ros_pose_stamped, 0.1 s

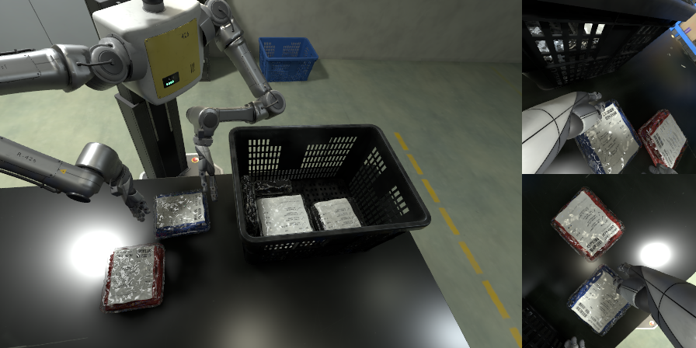R 369 -346 167, 51 68 -53, -29 -44 -85, 40, tips 30 104 101, 29 155 104, 5 165 110, -19 156 105. L 387 -251 153, -17 -85 -49, -73 -23 65, 38, tips 30 -104 101, 29 -152 109, 5 -165 110, -19 -156 105. Camera 808 -567 923, -27 54 -80, 81 58 12
right_pose: {position: {x: 0.3694, y: -0.3461, z: 0.1673}, orientation: {x: -0.835, y: 0.262, z: -0.161, w: 0.457}}
right_gripper: {position: 0.0396}
right_thumb: {thumb_x: 0.0304, thumb_y: 0.1043, thumb_z: 0.1007}
right_index: {index_x: 0.0291, index_y: 0.1548, index_z: 0.1044}
right_middle: {middle_x: 0.0047, middle_y: 0.1654, middle_z: 0.1101}
right_ring: {ring_x: -0.0190, ring_y: 0.1560, ring_z: 0.1050}
left_pose: {position: {x: 0.3868, y: -0.2509, z: 0.1532}, orientation: {x: 0.773, y: -0.386, z: 0.133, w: 0.486}}
left_gripper: {position: 0.0382}
left_thumb: {thumb_x: 0.0304, thumb_y: -0.1043, thumb_z: 0.1007}
left_index: {index_x: 0.0287, index_y: -0.1519, index_z: 0.1086}
left_middle: {middle_x: 0.0049, middle_y: -0.1655, middle_z: 0.1103}
left_ring: {ring_x: -0.0189, ring_y: -0.1562, ring_z: 0.1049}

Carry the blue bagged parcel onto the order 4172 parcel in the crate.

right_pose: {position: {x: 0.3689, y: -0.3453, z: 0.1673}, orientation: {x: -0.835, y: 0.261, z: -0.159, w: 0.457}}
right_gripper: {position: 0.0397}
right_thumb: {thumb_x: 0.0300, thumb_y: 0.1043, thumb_z: 0.1007}
right_middle: {middle_x: 0.0047, middle_y: 0.1662, middle_z: 0.1094}
right_ring: {ring_x: -0.0193, ring_y: 0.1568, ring_z: 0.1044}
left_pose: {position: {x: 0.3868, y: -0.2510, z: 0.1534}, orientation: {x: 0.773, y: -0.386, z: 0.133, w: 0.486}}
left_gripper: {position: 0.0379}
left_thumb: {thumb_x: 0.0300, thumb_y: -0.1044, thumb_z: 0.1006}
left_index: {index_x: 0.0285, index_y: -0.1549, index_z: 0.1046}
